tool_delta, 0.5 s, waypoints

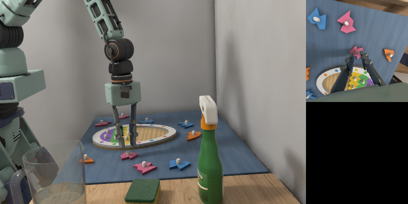R -101 316 916, 0 100 0, -90 0 -44, 25. Base. Camera 373, -1 21 98, 100 6 0

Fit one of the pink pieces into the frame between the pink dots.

R500499523500500500500 B499500500
